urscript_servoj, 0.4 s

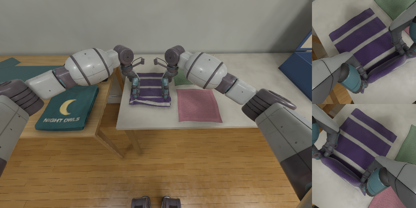R joints 81 29 -65 88 71 -98 50, 662 -59 54, -72 4 -70, 70 7 -71, 0, tips 22 50 152, 29 71 154, 6 70 152. L joints 88 38 -75 90 79 -91 48, 665 130 56, -71 -4 -70, -71 7 71, 2, tips 21 -46 152, 29 -69 154, 6 -68 153. Torso joints 473. Base. Head 0 54. Camera 193 0 624, 58 0 -81, 0 -100 0
servoj([1.4221, 0.5135, -1.1306, 1.5357, 1.2461, -1.7163, 0.8778]) # right
rq_move(255) # right
set_thumb([0.022, 0.050, 0.152]) # right
set_index([0.029, 0.071, 0.154]) # right
set_middle([0.006, 0.070, 0.152]) # right
servoj([1.5445, 0.6644, -1.3137, 1.5628, 1.3836, -1.5815, 0.8342]) # left
rq_move(250) # left
set_thumb([0.021, -0.046, 0.152]) # left
set_index([0.029, -0.069, 0.154]) # left
set_middle([0.006, -0.068, 0.153]) # left
set_torso([0.473])
set_base([0.000, 0.000, 0.0000])
set_head([0.0007, 0.9498])

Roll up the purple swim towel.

servoj([1.4258, 0.4824, -1.1345, 1.4502, 1.2544, -1.7174, 0.8318]) # right
set_thumb([0.024, 0.068, 0.145]) # right
set_index([0.029, 0.057, 0.149]) # right
set_middle([0.006, 0.066, 0.151]) # right
servoj([1.5444, 0.6247, -1.3189, 1.4763, 1.3920, -1.5937, 0.7913]) # left
rq_move(255) # left
set_thumb([0.024, -0.067, 0.144]) # left
set_index([0.029, -0.055, 0.148]) # left
set_middle([0.007, -0.064, 0.151]) # left
set_base([0.000, 0.000, -0.0003])
set_head([0.0007, 0.9524])
